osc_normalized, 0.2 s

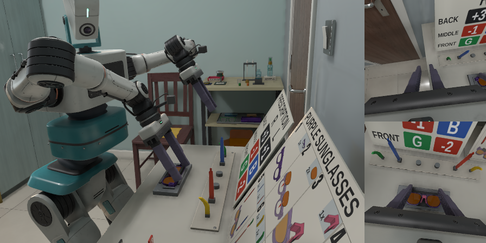R 435 -86 37, 47 7 -88, 15 -99 0, 84. L 438 213 152, 49 7 -87, 16 -99 1, 27. Base. Camera 784 -831 438, -39 87 -29, 92 39 -6

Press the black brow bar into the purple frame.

[-0.003, -0.001, -0.066, 0.000, 0.000, 0.000, -0.15, 0.000, 0.000, 0.000, 0.000, 0.000, 0.000, 0.58, 0.000, 0.000, 0.000]
